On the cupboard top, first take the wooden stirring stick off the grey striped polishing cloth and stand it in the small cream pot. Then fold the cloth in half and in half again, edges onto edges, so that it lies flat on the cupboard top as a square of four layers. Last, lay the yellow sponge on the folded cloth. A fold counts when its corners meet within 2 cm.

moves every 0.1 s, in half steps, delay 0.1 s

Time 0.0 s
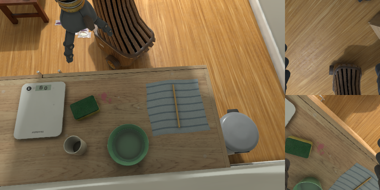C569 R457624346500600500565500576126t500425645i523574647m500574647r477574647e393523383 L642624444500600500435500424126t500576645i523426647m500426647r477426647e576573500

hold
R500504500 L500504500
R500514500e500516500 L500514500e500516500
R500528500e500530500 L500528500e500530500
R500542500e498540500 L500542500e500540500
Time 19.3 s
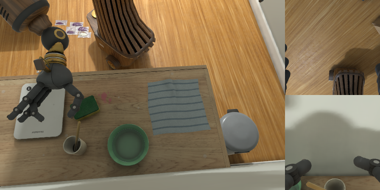C569 R442627292513509401401498487060t500460637i523600631m500538639r477600631e385566392 L642652444500600500435500424126t500576645i523426647m500426647r477426647e577602499

R496496557492504499500
R492496537 L496496504
R492498517498502498500 L498498498
L499502494
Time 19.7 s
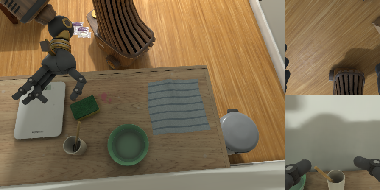C569 R442626301511505401401499489060t500460637i523600631m500538639r477600631e387559388 L642652446500600500436500424126t500576645i523426647m500426647r477426647e576602500

R498500496 L501502494
L500498496
L498496502
L501496506
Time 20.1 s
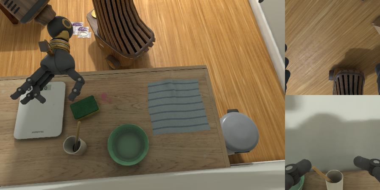C569 R441627300510505401401499490060t500460637i523600631m500538639r477600631e386560389 L641652444500600500435500424126t500576645i523426647m500426647r477426647e576601499

R502498500 L501500506
R502500500 L502502502
hold
R500500500
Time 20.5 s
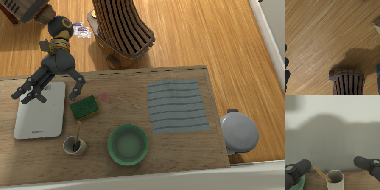C569 R441627300511505401401499489060t500460637i523600631m500538639r477600631e385561390 L642653444500600500436500424126t500576645i523426647m500426647r477426647e576602500

Rt500495504m500505503
Rt500483509m500516508
Rt500474509m500527508
Rt500473505m500524505 L500500500
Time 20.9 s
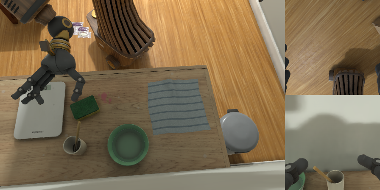C569 R441627300511505401401499489091t500446645i523600631m500554646r477600631e385561390 L642653445500600500436500424126t500576645i523426647m500426647r477426647e576602500

Rm500520500
hold
Rt500494499
Rm500501500
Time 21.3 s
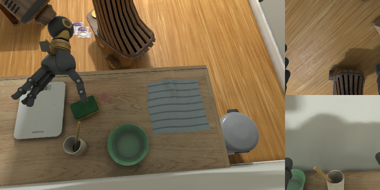C569 R441627300511505401401499489126t500427646i523600631m500574646r477600631e386561390 L642653445500600500435500424126t500576645i523426647m500426647r477426647e576602500

hold
Rt500503499i500502498m500495500r500502498
R502500502501502492500t500511500m500488500
R504500502504506481500t500511500m500488500
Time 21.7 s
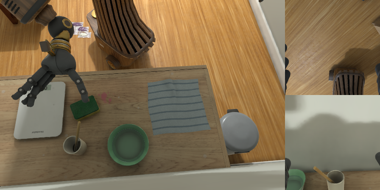C569 R442627300510506401401501490121t500430645i523600632m500568647r477600632e385562390 L642653445500600500435500424126t500576645i523426647m500426647r477426647e577602500

R510500503507508469500t500510500m500489500
R515502505508510459500t500508500m500489500
R519502506509514449500t500506499m500488500
R526500503509514445500t500506499m500489500 L496496504
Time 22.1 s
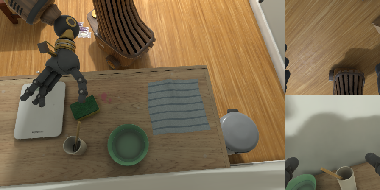C569 R444627301504509401405531500096t500440646i523600632m500554647r477599632e383572396 L641653444500600500435500424126t500576645i523426647m500426647r477426647e576602500

R542500498508514443500t500506499m500488500 L502498504
R550502495508514441500t500508500m500488500
R552500493508514441500t500508500m500488500
R551500491506514443500t500509500m500488500 L502500498
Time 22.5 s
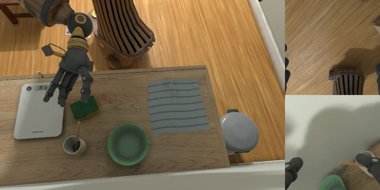C569 R454628300498515401428568512074t500448645i523600632m500540647r477599632e387591402 L642653445500600500436500424126t500576645i523426647m500426647r477426647e576602500

R551498491506514443500t500509500m500488500
R553498491508514443500t500510500m500495500 L500498500
R555498490508516443500t500509500m500495500
R555498490508518443500t500510500
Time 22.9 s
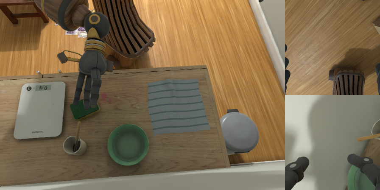C569 R466628297495523403466591523055t500457645i523600632m500530647r477599632e400606404 L642652445500600500436500424126t500576645i523426647m500426647r477426647e577602500

R559498490511518445500t500511500
R565502487513518446500t500504500
R569504487515520446500t500507499i500502498m500487497r500502498
R573506487517522446500t500504500i500503497m500499500r500503497
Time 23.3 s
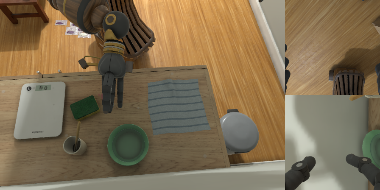C569 R480629295493534406510594533042t500465645i523599632m500526646r477599632e419616404 L642652444500600500435500424126t500576645i523426647m500426647r477426647e576602500

R579508488519522448500t500505500
R585508489521522450500
R590510491525524451500
R596514494527524451500
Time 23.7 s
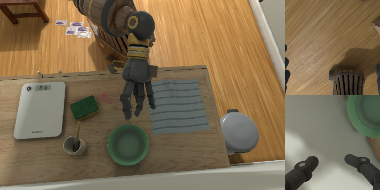C569 R499631292493552415550576542039t500470645i523599632m500526647r477599632e443619401 L642652444500600500435500424126t500576645i523426647m500426647r477426647e576602500

R602514498530524455500t500501500m500501500
R609512503534524458500
R614510511536526460500
R614508515539526464500
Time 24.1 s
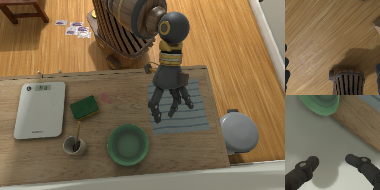C569 R523635293498572431579543544039t500471645i523599632m500527647r477599632e468611396 L642652444500600500435500424126t500576645i523426647m500426647r477426647e576602500

R615502521539524468500
R611496525539524470500
R599492528536522476500
R583488528530518481500
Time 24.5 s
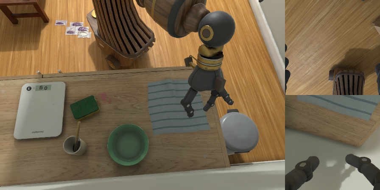C569 R547635299505589454592513536039t500471645i523599632m500527647r477599632e489592391 L642653444500600500435500424126t500576645i523426647m500426647r477426647e576602500

R559490522521514486500
R536492515513508491500
R515496507508504495500
hold
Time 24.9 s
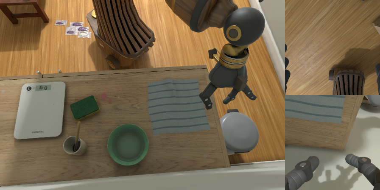C569 R557633302509593464596502529039t500471645i523599632m500527647r477599632e496581389 L642653444500600500435500424126t500576645i523426647m500426647r477426647e576602500

hold
hold
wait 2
R498500500
hold
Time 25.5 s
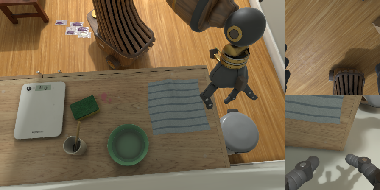C569 R556633302509593464596502529039t500471645i523599632m500527647r477599632e496581389 L642653444500600500435500424126t500576645i523426647m500426647r477426647e576602500

hold
hold
R500502500 L500502500
R500512500e498518500 L500512500e500514500
R500526500e498536502 L498526500e500530500
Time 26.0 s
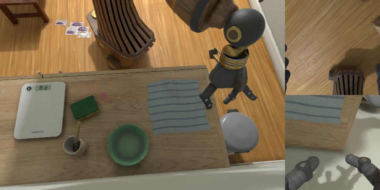C569 R556635302509593464596502529039t500471645i523599632m500527647r477599632e496582389 L642654444500600500435500424126t500576645i523426647m500426647r477426647e577603500

R498542500500500500500e498546502 L498540500e498542500
R500548500e498544500 L500550500e498542500
R500552500e500542500 L500554502e500542502
R500544500e500542500 L500544502e500542500
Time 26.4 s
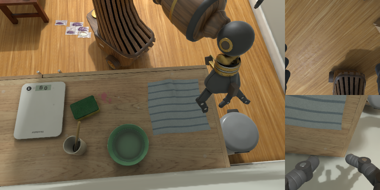C569 R556646302509593464596502529039t500471645i523599632m500527647r477599632e496591389 L642664444500600500435500424126t500576645i523426647m500426647r477426647e576612500

R500540500e500544500 L500540500e500542500
R500542502e500544500 L500542500e500544500
R500542500e500544500 L498544500e500544500
R500542500e500544500 L500542500e500544500
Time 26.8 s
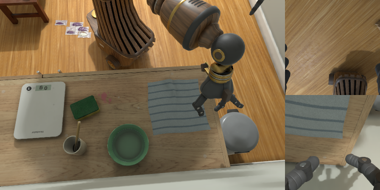C569 R556655302509593464596502529039t500471645i523599632m500527647r477599632e496601389 L642674445500600500435500424126t500576645i523426647m500426647r477426647e576622500

R500542500e500546500 L500542500e500544500
R500540500e498546500 L500538500e500544500
R500530500e498546500 L500530500e500542500
R498514500e498528500 L500516500
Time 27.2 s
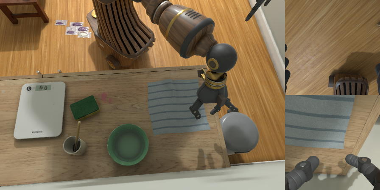C569 R556664302509593464596502529039t500471645i523599632m500527647r477599632e496611389 L642683444500600500435500424126t500576645i523426647m500426647r477426647e576631500

hold
hold
hold
hold
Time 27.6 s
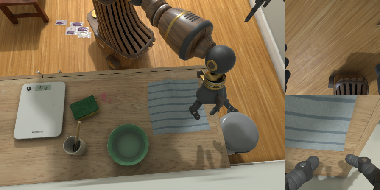C569 R556664302509593464596502529039t500471645i523599632m500527647r477599632e496612389 L642683444500600500435500424126t500576645i523426647m500426647r477426647e576632500

hold
R498518502
R494532505502500500500
R492544505504498502500
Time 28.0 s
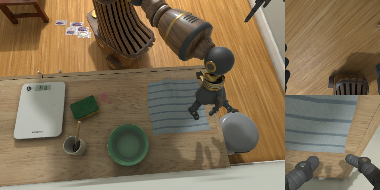C569 R556668303509593464596502529039t500471645i523599632m500527647r477599632e496613390 L642683444500600500435500424126t500576645i523426647m500426647r477426647e576632500

R492548503
R494540503502500500500
R496528500
R500512500
